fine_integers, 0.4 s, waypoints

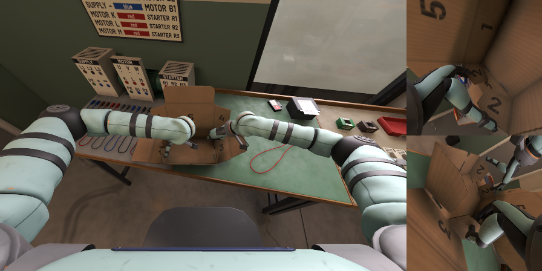R 472 -51 899, 34 7 -94, -1 100 7, 0, tips 15 30 91, 17 42 90, 6 38 53. L 415 162 933, -24 50 -83, -97 -16 18, 81, tips 13 22 97, 18 -98 99, 1 -100 99. Base. Head 0 50. Camera 100 -1 1431, 59 0 -81, 0 -100 0
47152,-5109,89917,51,27930,950,0,1490,3028,9054,1655,4209,9002,555,3773,5275,41489,16163,93265,-20987,18746,7801,8060,1284,2192,9694,1770,-9767,9867,86,-9986,9876,0,0,0,11,8744

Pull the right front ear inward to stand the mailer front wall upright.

47235,-5082,89842,35,27932,950,0,1490,3125,9057,1655,4105,9002,552,3778,5270,41291,15212,92807,-20996,18814,7868,8057,1277,2166,9762,1832,-9963,9819,386,-9986,9877,1,2,0,9,8743
